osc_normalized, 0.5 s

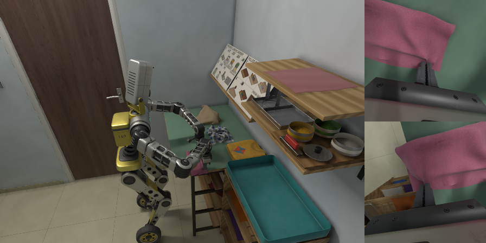R 437 -198 798, -1 0 -100, 0 100 0, 3. L 442 -32 798, -1 0 -100, 1 100 0, 3. Base. Camera 158 -1208 1826, 12 84 -53, 98 -17 -5

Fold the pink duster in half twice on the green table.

[0.021, -0.002, -0.016, -0.008, -0.010, -0.013, 0.92, 0.014, -0.001, -0.017, 0.003, -0.011, 0.014, 0.90, 0.000, 0.000, 0.000]
